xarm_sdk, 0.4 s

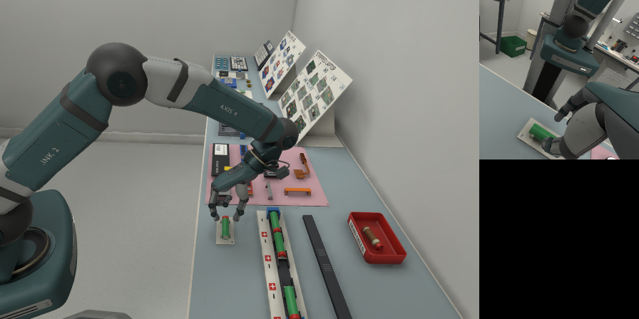R 488 -67 51, -13 -23 -96, -91 40 3, 18, tips 15 24 124, 15 70 125, 6 44 75. Base. Camera 256 -519 555, 41 73 -55, 89 -45 7
arm.set_servo_cartesian([488.2, -66.6, 51.1, 178.3, -15.3, -113.4])
arm.set_gripper_position(161)
arm.move_thumb(15.0, 23.8, 124.2)
arm.move_index(15.5, 69.9, 125.4)
arm.move_middle(6.2, 43.9, 74.6)
base.move(0.0, 0.0, 0.0)

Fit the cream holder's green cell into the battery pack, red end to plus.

arm.set_servo_cartesian([488.3, -66.6, 21.0, 178.3, -15.3, -113.6])
arm.set_gripper_position(165)
arm.move_thumb(15.2, 23.4, 124.2)
arm.move_index(15.4, 70.4, 125.4)
arm.move_middle(6.1, 43.9, 74.7)
